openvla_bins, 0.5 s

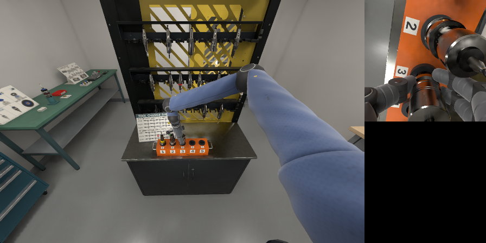R -7 152 976, 19 69 70, -23 -66 71, 25, tips 0 -24 175, 15 20 177, -15 28 178. Base. Camera 847, 0 -78 -62

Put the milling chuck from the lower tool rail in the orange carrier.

128 135 133 128 128 128 17 128 128 128 128 128 128 128 127 128 128 128 128
